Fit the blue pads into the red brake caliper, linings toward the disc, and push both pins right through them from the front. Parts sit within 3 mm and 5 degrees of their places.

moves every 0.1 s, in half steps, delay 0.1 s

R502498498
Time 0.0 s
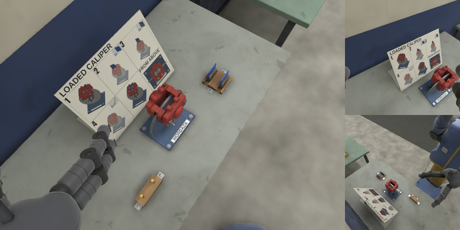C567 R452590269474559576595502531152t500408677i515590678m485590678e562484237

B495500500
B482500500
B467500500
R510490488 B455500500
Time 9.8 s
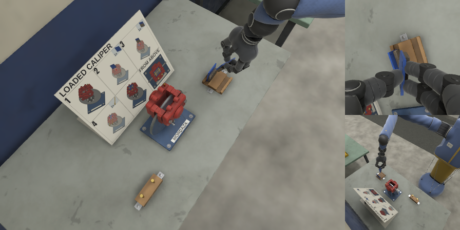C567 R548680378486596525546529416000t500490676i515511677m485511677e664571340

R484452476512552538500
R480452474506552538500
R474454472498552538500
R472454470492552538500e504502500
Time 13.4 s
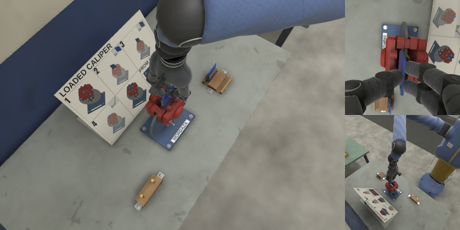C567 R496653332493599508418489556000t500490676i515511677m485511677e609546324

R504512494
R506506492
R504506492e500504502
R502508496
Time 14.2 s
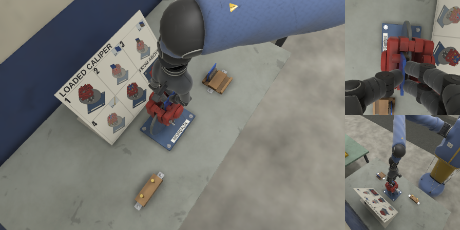C567 R496661332493599508418489556000t500490676i515511677m485511677e609549325

R498526498
R500522496
R500510496
hold
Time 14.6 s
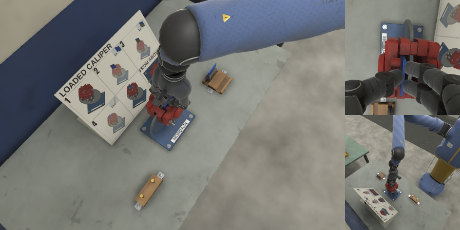C567 R496668332493599508418489556000t500490676i515511677m485511677e608553327

hold
R498498496t500514494i500487495m500488495
Rt500499500i500499500m500499500
Rt500499500i500501500m500501500
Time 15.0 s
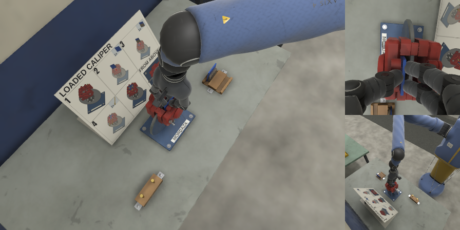C567 R496668332492599508418489556000t500490676i515511678m485511678e608554327

R500498496t500497500i500502500m500502500
Rt500497499i500503499m500503499
Rt500496500i500503499m500504499
Rt500496501
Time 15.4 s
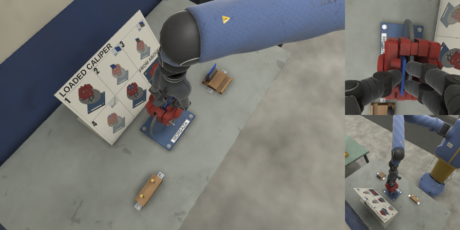C567 R496668332492599508418489556004t500487675i515514678m485514677e608554327

Rt500496501m500501500
Rt500496501
Rt500496501
Rt500496501
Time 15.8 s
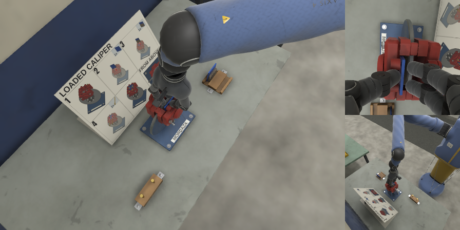C567 R496668332492599508418489556008t500485675i515516677m485516677e608554327

hold
hold
R500472496t500491502i500504501m500504501e500486494
R502444498502496502500t500489502m500505501e510470490
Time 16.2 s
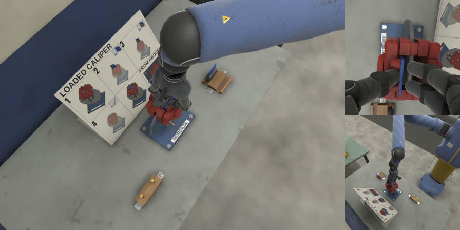C567 R496668332492599508418489556010t500484675i515516677m485516677e608554327

R510424506510482506500t500493501e534462494
R522428518516466510500t500500499i500502500e558466502
R530454530522454512500t500503500e574476510
R534486538528448512500t500503500e578492516
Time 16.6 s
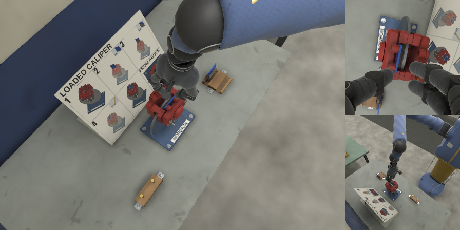C567 R498654335485598514411481540022t500476677i515520678m485520678e616545326

R534506538532446510500e576502518
R530512532534446508500e570514520
R528514528538448504500e568538528
R530516530540448500500e566550530
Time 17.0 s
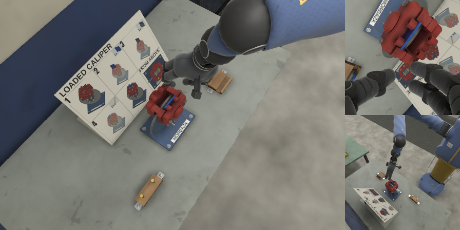C567 R505655344471591528405470496020t500478677i515520678m485520678e632544329

R532518532538448494500e560560532
R530516534536448490500e554546524
R530518536534448484500
R528516534532448478500e536528512
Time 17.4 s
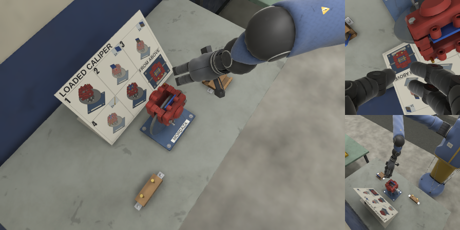C567 R511660352463584538413482454020t500478677i515520678m485520678e644554335

R528514534530448474500e534540516
R530516536528450474500e530532512
R530516538528450472500e526516506
R530516536528448472500e526532510
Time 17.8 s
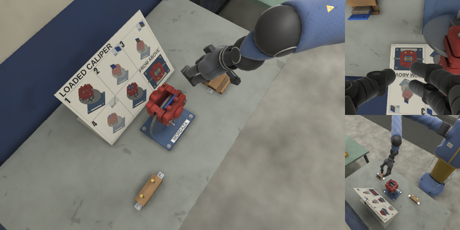C567 R517664360463583542436510424020t500478677i515520678m485520678e651559337

R530518534526448470500e528538512
R530520536524450470500e520522506
R526520534522448468500e514522506
R526520532516448464500e508528508
